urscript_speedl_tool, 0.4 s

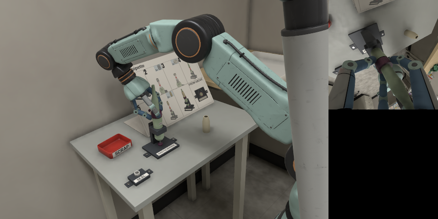R -75 437 829, 49 87 -6, 86 -50 -12, 38, tips 0 -27 147, 23 13 147, -23 13 147. Base. Camera 1351, -4 46 89, 100 10 0

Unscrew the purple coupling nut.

speedl(in_tool([0.001, 0.002, 0.001, 0.00, 0.12, -0.25]), a=5)
rq_move(223)
set_thumb([0.000, 0.054, -0.035])
set_index([-0.066, -0.037, -0.054])
set_middle([0.064, -0.038, -0.051])
set_base([0.000, 0.000, 0.000])
